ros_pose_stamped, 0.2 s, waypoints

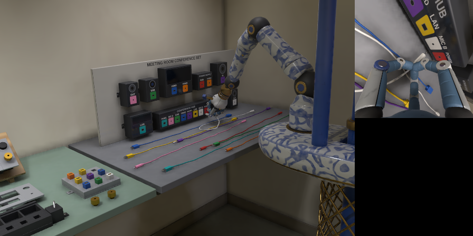R 664 -108 41, 63 -5 -78, 32 -90 31, 0, tips 0 -9 134, 4 2 131, -7 5 134. Base. Camera -556 1262 526, 71 -65 -26, -69 -73 -5
pose: {position: {x: 0.6640, y: -0.1075, z: 0.0412}, orientation: {x: 0.920, y: 0.206, z: 0.319, w: 0.097}}
gripper: {position: 0.0000}
thumb: {thumb_x: 0.0000, thumb_y: -0.0093, thumb_z: 0.1336}
index: {index_x: 0.0044, index_y: 0.0021, index_z: 0.1307}
middle: {middle_x: -0.0073, middle_y: 0.0053, middle_z: 0.1339}
base: {forward: 0.0000, left: 0.0000, turn_left: 0.000}

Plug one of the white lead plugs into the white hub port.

pose: {position: {x: 0.6642, y: -0.1071, z: 0.0415}, orientation: {x: 0.920, y: 0.207, z: 0.319, w: 0.097}}
thumb: {thumb_x: 0.0000, thumb_y: 0.0018, thumb_z: 0.1255}
index: {index_x: -0.0066, index_y: -0.0039, index_z: 0.1227}
middle: {middle_x: 0.0067, middle_y: -0.0037, middle_z: 0.1219}
base: {forward: 0.0001, left: -0.0001, turn_left: 0.000}
